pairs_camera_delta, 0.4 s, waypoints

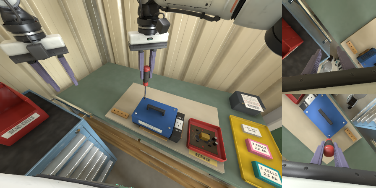R 22 -84 421, 0 71 71, -97 16 -17, 29. L -301 -38 378, 0 70 71, 82 -40 40, 53. Base. Head 8 45. Camera 498, 0 -71 -71

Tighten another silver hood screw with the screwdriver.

R: position x=-2 y=+2 z=+3 rotation rx=+0.0 ry=+38.9 rz=+38.9 grip=-29 | L: position x=+0 y=+0 z=+0 | base forward=+0 left=+0 turn_left=+0.0
